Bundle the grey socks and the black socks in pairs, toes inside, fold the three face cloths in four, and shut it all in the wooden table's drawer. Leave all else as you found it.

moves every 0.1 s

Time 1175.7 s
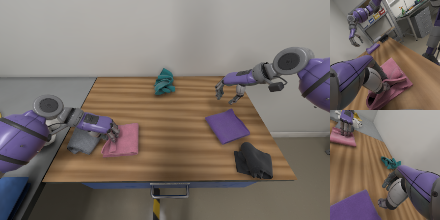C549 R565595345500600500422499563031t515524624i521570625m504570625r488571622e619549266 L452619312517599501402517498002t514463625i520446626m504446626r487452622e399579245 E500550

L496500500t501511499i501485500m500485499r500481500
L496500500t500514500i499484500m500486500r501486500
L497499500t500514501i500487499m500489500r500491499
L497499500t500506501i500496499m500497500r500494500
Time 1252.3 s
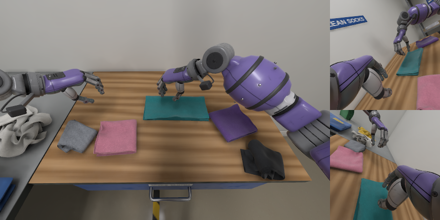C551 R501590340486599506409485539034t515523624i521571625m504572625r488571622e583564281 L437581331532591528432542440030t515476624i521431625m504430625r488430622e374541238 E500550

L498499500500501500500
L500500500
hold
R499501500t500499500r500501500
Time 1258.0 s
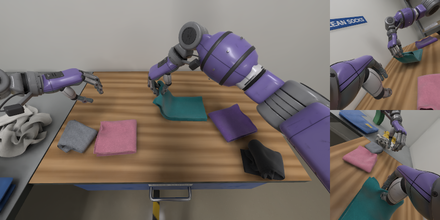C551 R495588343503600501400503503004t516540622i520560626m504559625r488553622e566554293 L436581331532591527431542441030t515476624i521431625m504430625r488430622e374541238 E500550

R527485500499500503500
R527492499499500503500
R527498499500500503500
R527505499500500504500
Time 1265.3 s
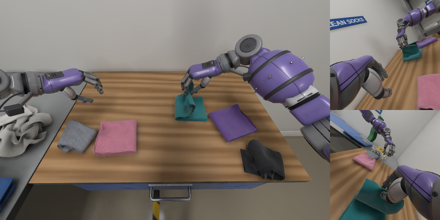C551 R521587342473596502404473503003t517542623i522560626m504559626r488551622e588561279 L436581331532591527431542441030t515476624i521431625m504430625r488430622e374541238 E500550

R480489501500500498500
R480490501
R486495500500500501500
R494500500500500504500
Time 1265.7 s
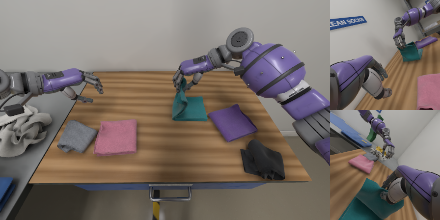C551 R514584343473596501404473503003t517541623i522560626m504559626r488551622e584560282 L436581331532591527431542441030t515476624i521431625m504430625r488430622e374541238 E500550

R506509500500501507500
R515516500500501509500
R518519499500501510500
R516517499501501510500
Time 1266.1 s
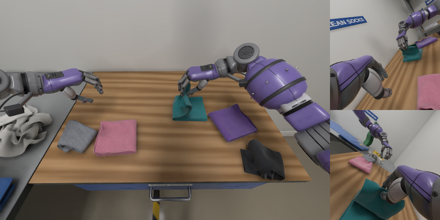C551 R519590342461592502408461504003t517542622i522560626m504560627r488551622e586566277 L436581331532591527431542441030t515476624i521431625m504430625r488430622e374541238 E500550

R515517500501501509500
R515517500500501509500
R515516499500501509500
R515516499501501510500
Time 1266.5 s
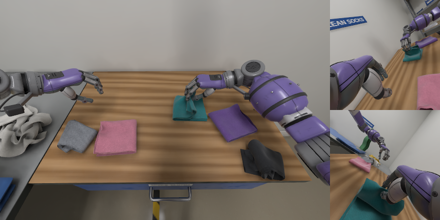C551 R526597342448585504415448505003t516542622i522560626m504560627r488551622e587571272 L436581331532591527431542441030t515476624i521431625m504430625r488430622e374541238 E500550

R514515500501501510500
R512514500500501510500m501488494
R510511499500501509500
R506508499501501507500
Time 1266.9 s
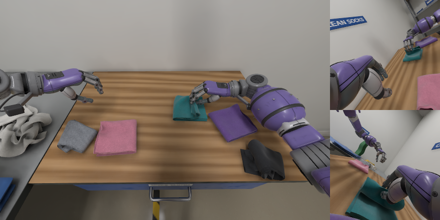C551 R530602342437577505423436506002t516543622i522561627m504560627r488551622e586576270 L436581331532591527431542441030t515476624i521431625m504430625r488430622e374541238 E500550

R503504500
hold
hold
hold
R501501500
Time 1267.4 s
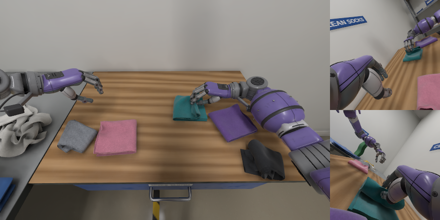C551 R530603342436576506424435506002t516543622i522561627m504560627r488551622e586576269 L436581331532591527431542441030t515476624i521431625m504430625r488430622e374541238 E500550

R503502500500500501500
R506503500
R507504500500500502500
R508505500
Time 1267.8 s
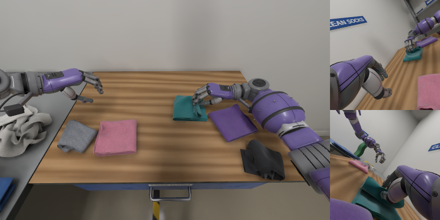C551 R533604342434575506425434506002t516543622i522561627m504560627r488552622e585576270 L436581331532591527431542441030t515476624i521431625m504430625r488430622e374541238 E500550

R507505499500500501500
R506504499500500501500
R505503500
hold
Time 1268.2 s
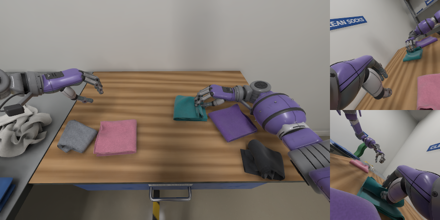C551 R535606342433574506426433506002t516543622i522561627m504560627r488552622e585577270 L436581331532591527431542441030t515476624i521431625m504430625r488430622e374541238 E500550

hold
hold
R499499500t501518492i498482493m500489495r500501500
R498499500t500504498i498491496m500496497r500507500
R498498500t499489502i499502499m500504498r500513500
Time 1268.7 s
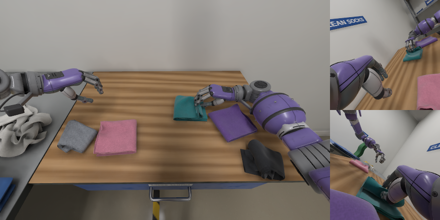C551 R535606342433574506426433506004t516541622i521561626m504561627r487556622e585577270 L436581331532591527431542441030t515476624i521431625m504430625r488430622e374541238 E500550

R498498500t499484502i500506499m501507498
R498498500t499484502i500507499m500507499r500509500
R498498500t500491501i500505500m500504500
R498498501t500497500
